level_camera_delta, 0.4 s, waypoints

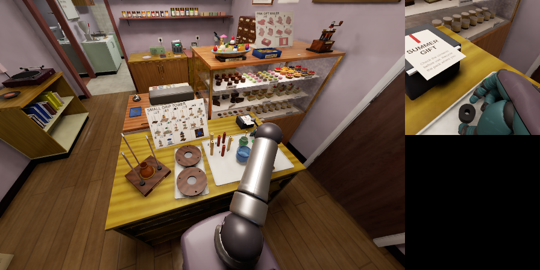R 405 752 784, -30 88 36, 77 0 64, 22, tips 15 21 125, 15 72 126, 7 44 74, -10 40 66, -22 39 59. Base. Camera 774, 0 70 72, 100 0 0

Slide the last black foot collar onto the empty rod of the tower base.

R499503502500500500493t500504500i500493500m500500500r500500500l501500500 B500500500
